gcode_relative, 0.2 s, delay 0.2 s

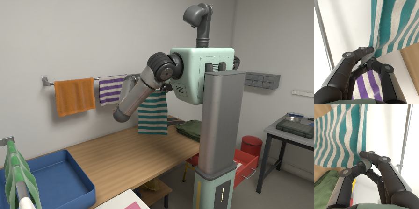R 553 -98 1216, 88 -4 -47, 46 -15 88, 0, tips 0 0 143, 23 -7 143, 0 14 150, -23 -12 139. L 663 63 1215, 78 -42 -47, -35 33 -88, 0, tips 0 -1 142, 23 7 143, 0 -13 150, -23 11 140. Base. Camera -687 726 1550, 81 -50 -30, -52 -85 1

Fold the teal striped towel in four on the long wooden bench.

T1 G91 G1 X-0.4 Y0.2 Z0.2
T2 G91 G1 X-0.1 Y0.0 Z0.3 A-0.1 B0.0 C0.2 S0.5
